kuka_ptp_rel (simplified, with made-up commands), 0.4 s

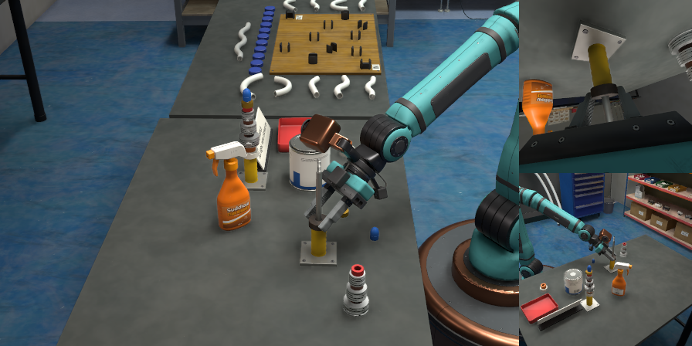R joints -22 -10 125 0 13 0, 648 242 96, 73 30 -62, -38 92 0, 42. Camera 939 1421 967, -12 -84 -53, -99 17 -4

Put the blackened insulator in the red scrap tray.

PTP_REL {A1 0.05, A2 -0.54, A3 -1.25, A4 0.13, A5 1.77, A6 -0.16}
GRIP(31.8)
